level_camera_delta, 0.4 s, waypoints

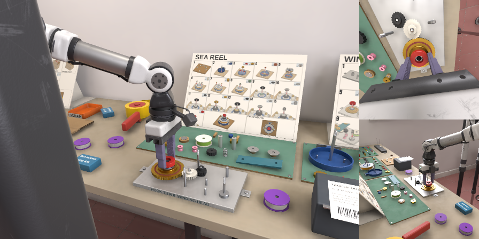R -53 361 602, 0 100 0, -43 0 -90, 43. Base. Camera 411, -2 38 92, 100 5 0

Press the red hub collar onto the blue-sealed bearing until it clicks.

R500508500500500500490 B500500500
